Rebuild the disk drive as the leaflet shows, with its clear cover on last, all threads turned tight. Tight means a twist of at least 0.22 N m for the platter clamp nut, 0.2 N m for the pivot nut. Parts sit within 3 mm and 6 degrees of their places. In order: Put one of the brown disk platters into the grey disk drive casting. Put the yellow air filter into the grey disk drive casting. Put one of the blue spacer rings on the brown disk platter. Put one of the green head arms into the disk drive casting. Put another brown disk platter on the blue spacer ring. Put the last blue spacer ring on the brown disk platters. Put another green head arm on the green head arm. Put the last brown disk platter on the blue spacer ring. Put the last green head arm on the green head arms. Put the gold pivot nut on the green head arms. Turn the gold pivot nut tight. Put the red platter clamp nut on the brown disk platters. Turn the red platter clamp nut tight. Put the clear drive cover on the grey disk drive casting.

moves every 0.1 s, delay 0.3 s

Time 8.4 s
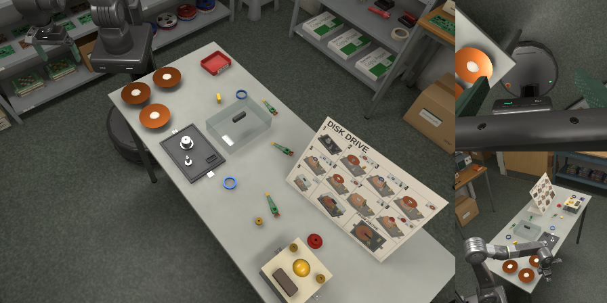C558 R353708476500600500400500502110e370616561

hold
B500496504
B502487513
B504474526
R497500500 B506462538
B507452548
B509444556
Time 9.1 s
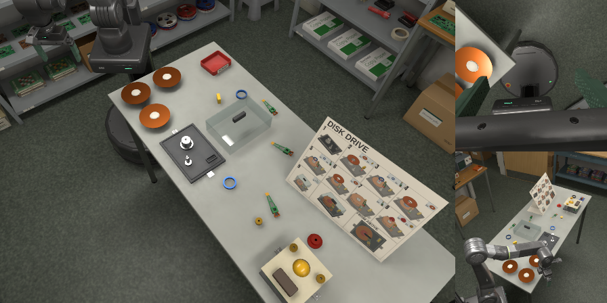C558 R352708475499600500400499498110e366616560

B510440560
B510439562
B510441560
B509446556
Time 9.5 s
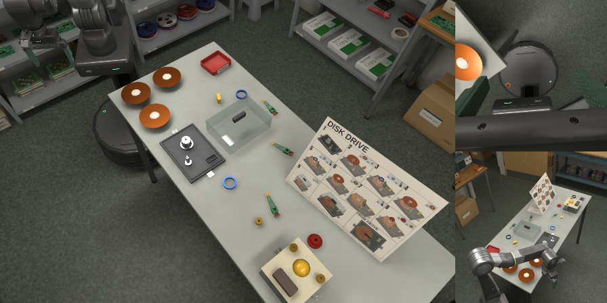C558 R346708470500600500402500482110e346616555

B508453548
B506462539
B504473528
B502486515
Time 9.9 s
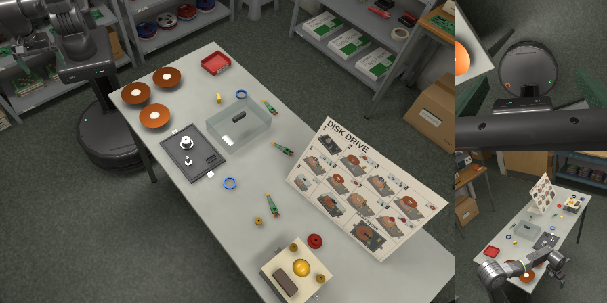C558 R341708462500600500406500465110e327616547

B502494506
B505493508
R500500500 B511485518
B517476528
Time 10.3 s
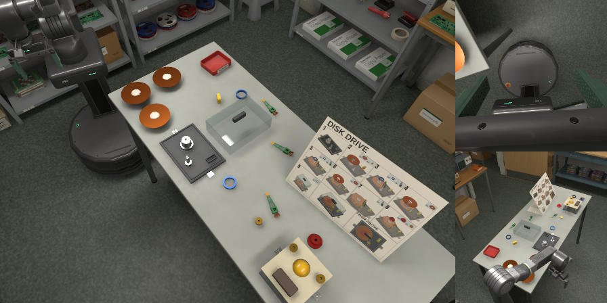C558 R341708460500600500408500460110e322616544

B523469537
B529463545
B533457552
B537453557
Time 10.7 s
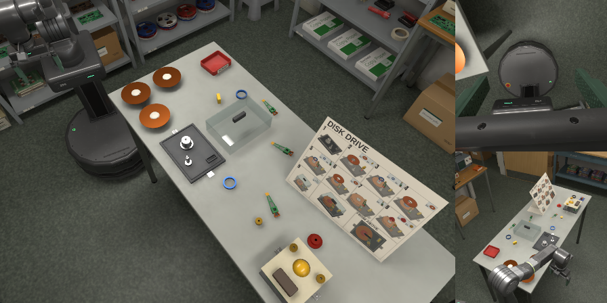C558 R344708453500600500412500453110e318616534

B539451561
B541449564
B542448565
B542448564
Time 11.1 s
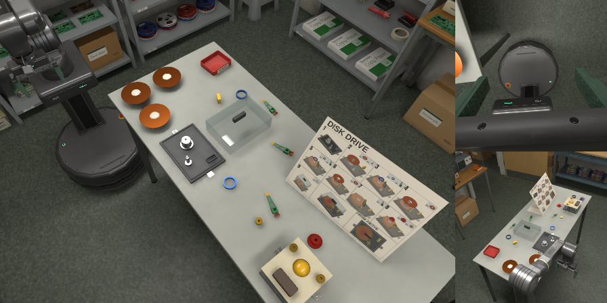C558 R351708436500600500421500438110e312616513

B540450562
B538452559
B535456555
B531461548
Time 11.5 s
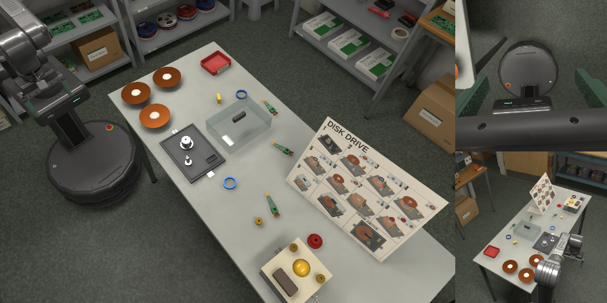C558 R363708420500600500435500424110e310616487

B525467541
B520473532
B514481523
B508489514
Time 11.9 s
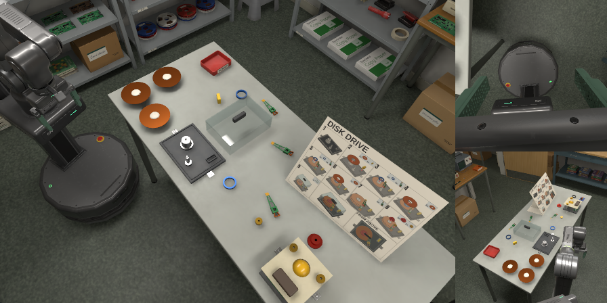C558 R375708409500600500447500415110e311616468

hold
hold
hold
hold
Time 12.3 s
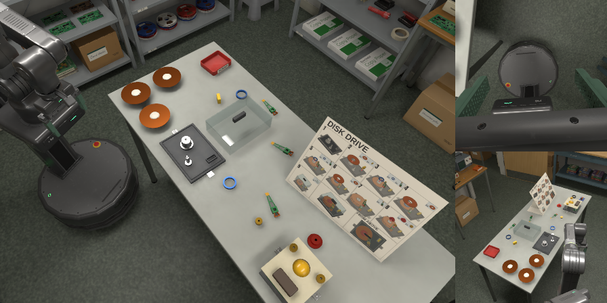C558 R379708406500600500451500413110e313616462

hold
R503501513500498501460
R507502528499494502460
R510504543497485507460
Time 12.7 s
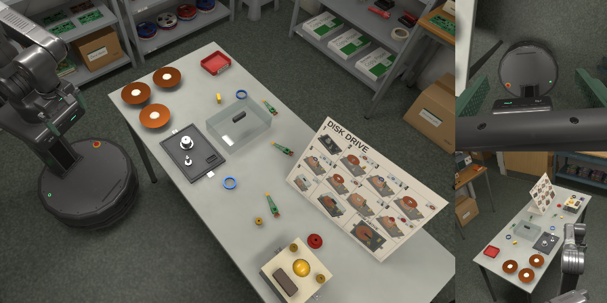C558 R379708407500600500451500413110e313616462

R511508552496474512500
R511511553496464516460
R510511548495458519460
R510511543495456520462
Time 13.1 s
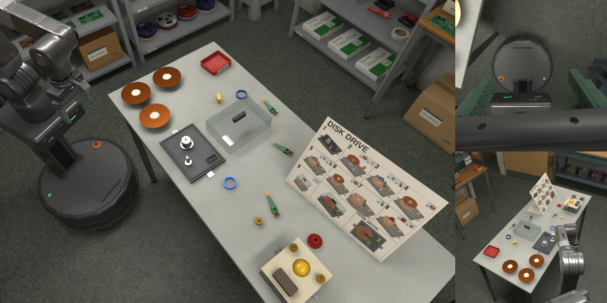C558 R383710424490599494473492404072e312616464

R510511541495456521500
R510511541495456522500
R511511541494457522500
R512511540494458523500
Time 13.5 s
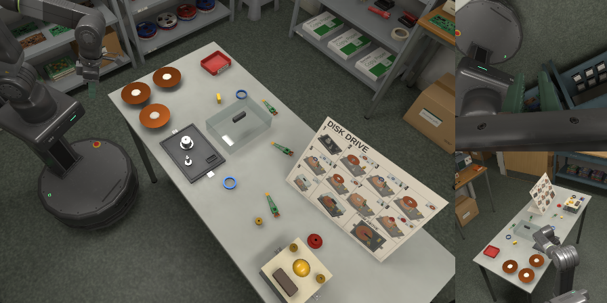C558 R387715444471592472541486410016e324617468

R512510539493458524500
R513510540492458524500
R514510540491459525500
R515509540489460526500
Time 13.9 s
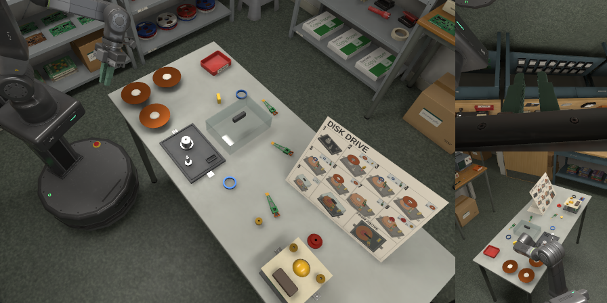C558 R393720462468575442590503456016e339622481

R516509541488461526500
R517509542486462526500
R518508543484462526500
R518508544482463526500
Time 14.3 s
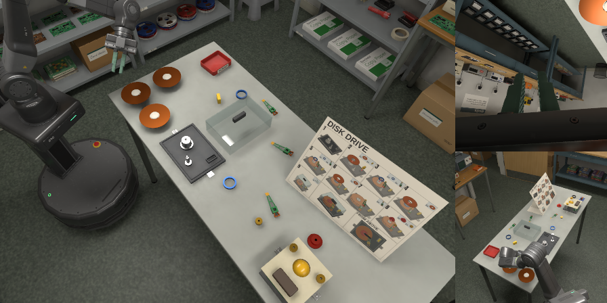C558 R400724480487554417592539511016e348630500

R518509545480464525500
R520510546477464524500
R520511547475465523500
R521514549473467521500
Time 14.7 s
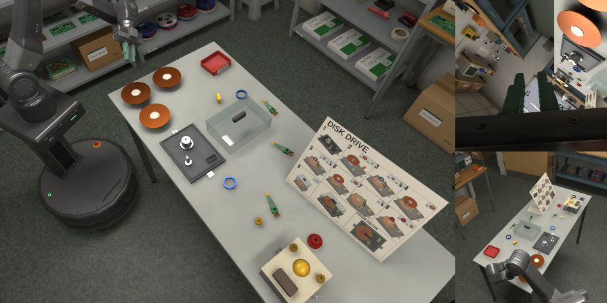C558 R408728501522529407553576537016e350641519

R521518552473468518500
R519524551477475513500
R516527545483482508500
R512525532491490504500
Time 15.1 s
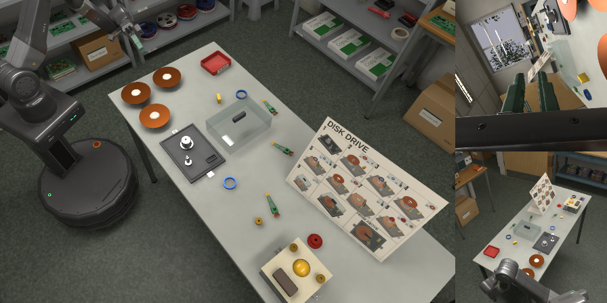C558 R417734524561507421509598516016e351653534

R507519518
R504510506500499500500
R502503500
hold
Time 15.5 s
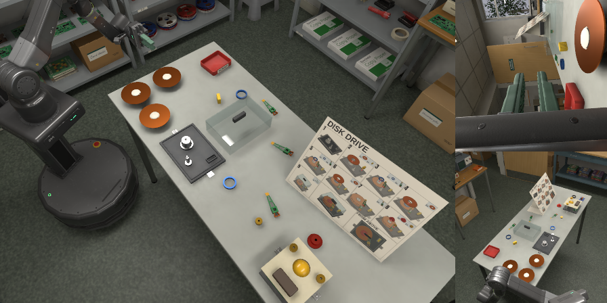C558 R422745539574500432500600500016e353666544

hold
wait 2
R500499498
R500498498
hold
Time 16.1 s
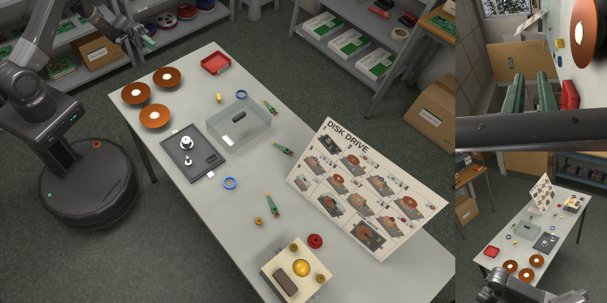C558 R422746540574500433500600500016e354667544

hold
hold
R497509496
R495521492
R493533488
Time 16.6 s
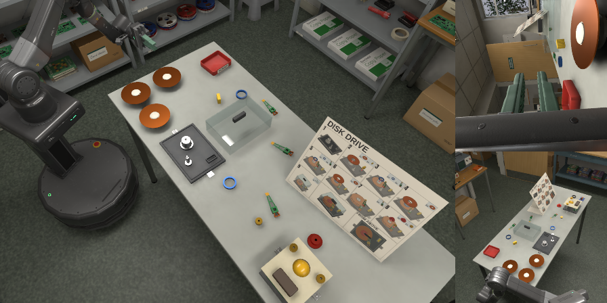C558 R423746539574500433500600500016e354666544

R492541485
R493541484
R497534484
R506520483
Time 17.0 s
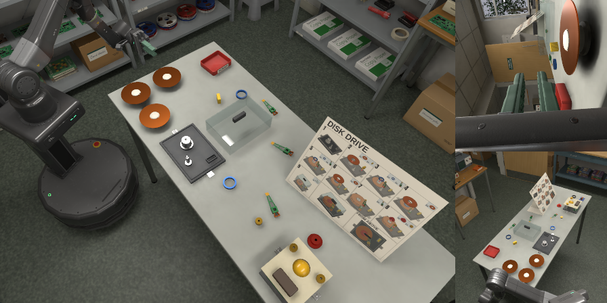C558 R420757536574500433500600500016e357675548

R513507482
R515501484
R512500488
R506499493
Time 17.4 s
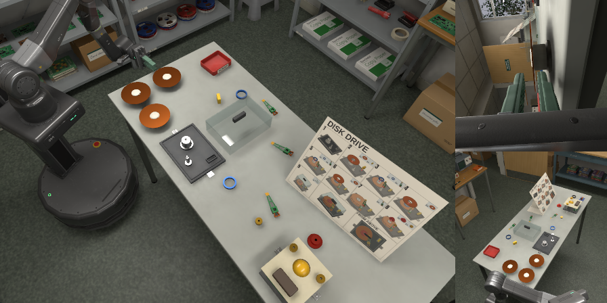C558 R421769529574499433500600500016e362682548

R501499497
hold
R500499500500500500484
hold
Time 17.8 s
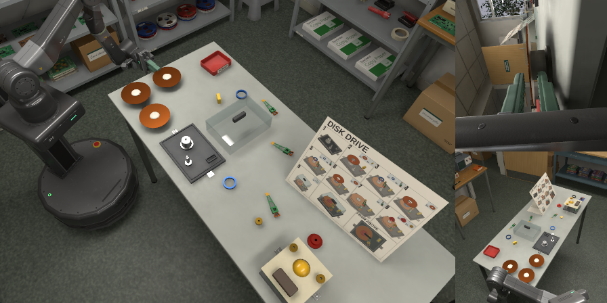C558 R425769525574500433500600500016e366682545

R500500499
hold
hold
hold
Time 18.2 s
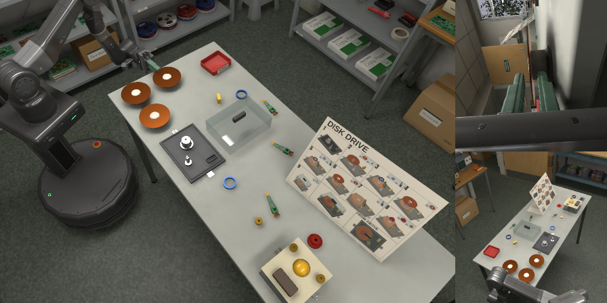C558 R425769525574500433500600500016e366682545

hold
hold
R499486499
R496471501
R484460507501499500500
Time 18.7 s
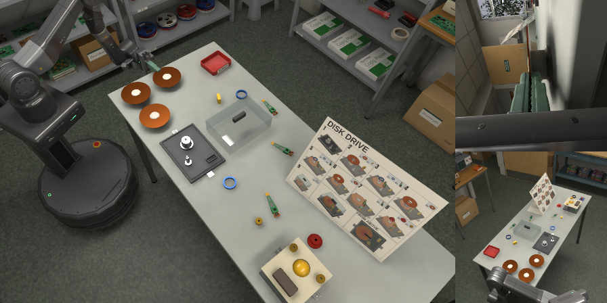C558 R425769525574500433500600500001e366682545

R470455511
R459454506500498500500
R455458494500497500500
R465467472500498500500
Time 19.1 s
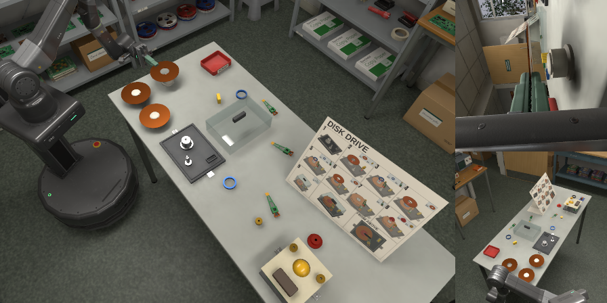C558 R421756527575500433500600500001e356668543

R478477456500498500500
R491488457
R499495469
R501498484
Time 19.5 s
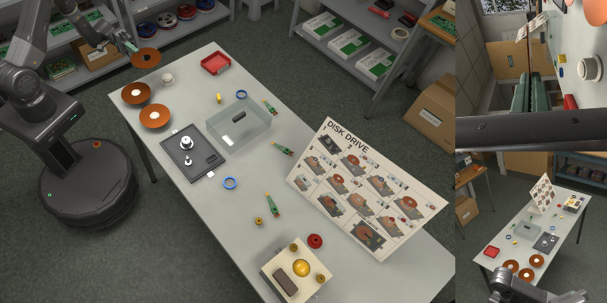C558 R404740521577501436499600501001e344651536

hold
hold
R500500499
hold
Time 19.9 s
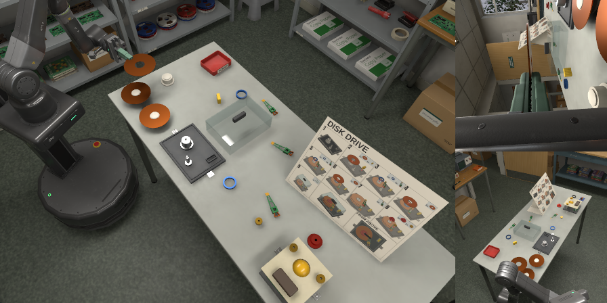C558 R403737510578501437499600501001e346648532

hold
R500500499
hold
R500500499
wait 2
B501499501
B503496504
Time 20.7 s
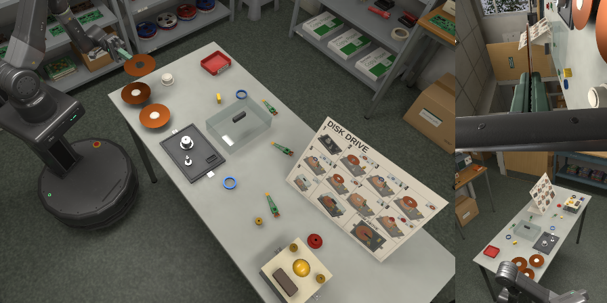C558 R403738510578501437499600501001e346649532

B506492508
B509488512
B512483516
B515479519
B519475523
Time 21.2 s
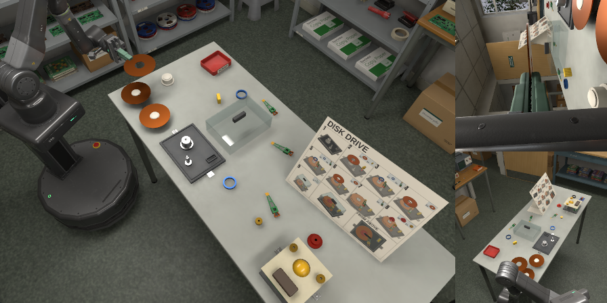C558 R403737509579501438499600500001e345649530

B522471527
B525468531
B527465535
B530461538
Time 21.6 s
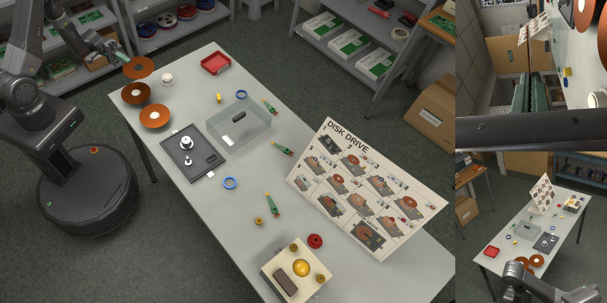C558 R402737504582501443499600500001e343649520

B532458540
B534455543
B537453546
B539451548
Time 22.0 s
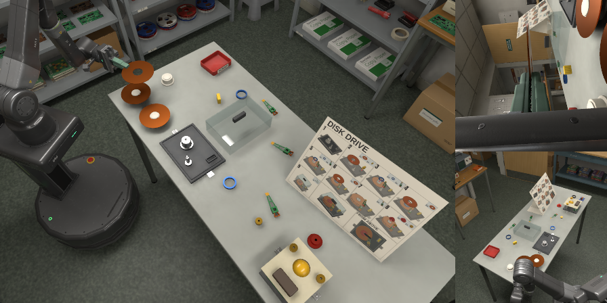C558 R402737495588501453499600500001e341649504

B540449550
B542447551
B543445553
B544444554
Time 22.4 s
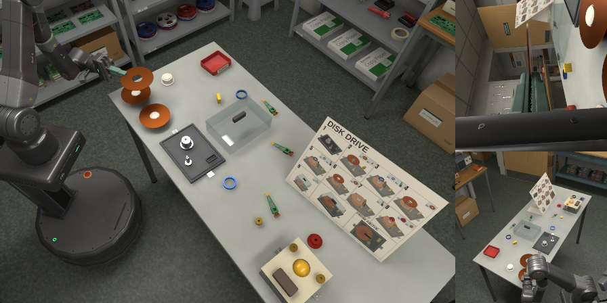C558 R402737484594501466499600500001e341649484

B545444555
B546443556
B546443556
R501500499500500499500 B545443556
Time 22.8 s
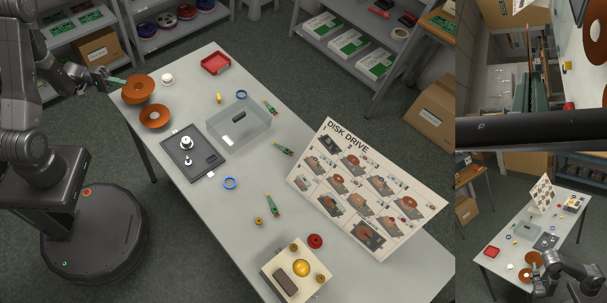C558 R405737472598501482499600500001e345649462

B545443556
B545443555
B544444554
B543446553
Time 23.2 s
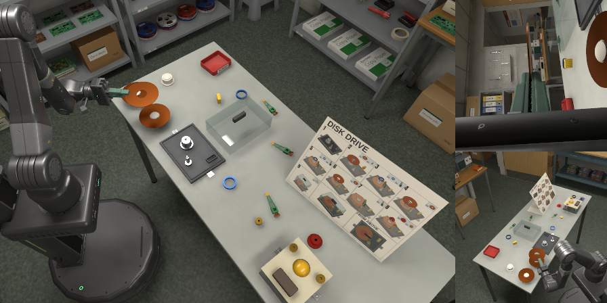C558 R410738460600500499500600500001e352649440

B542448552
B540449550
B538451547
B536453545
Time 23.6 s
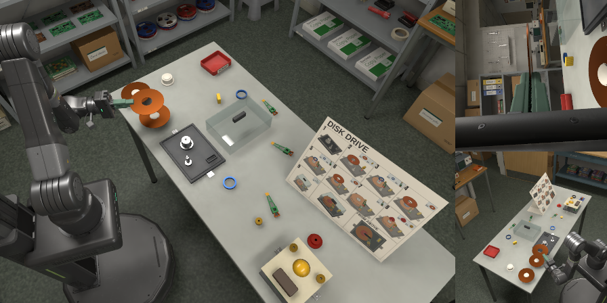C558 R417738449599500516500600500001e363649420

B534456543
B532459540
B530462537
B527465534
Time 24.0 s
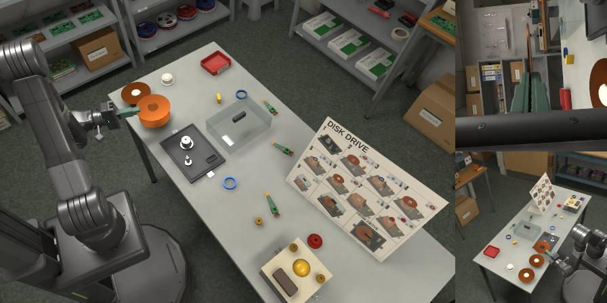C558 R424738441595500530500600500001e375649404

B524468530
B521472526
B518476523
B515480520
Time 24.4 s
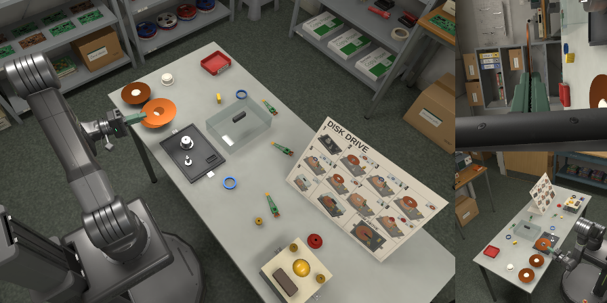C558 R430738435592500540500600500001e385649394

B512484516
B509488511
B505492507
B502496503
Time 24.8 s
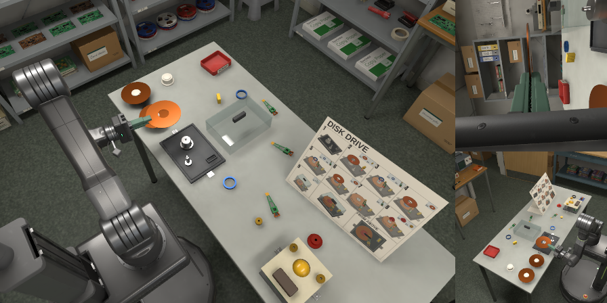C558 R434738432589500546500600500001e391649389

hold
hold
hold
hold
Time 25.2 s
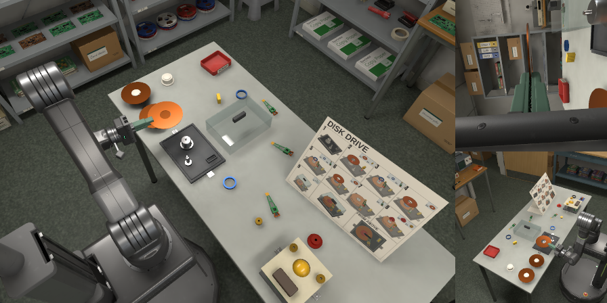C558 R436738431588500548500600500001e393649387

R503506491500498500500
R505513483500495500500
R510520477500491500500
R516523475500488500500
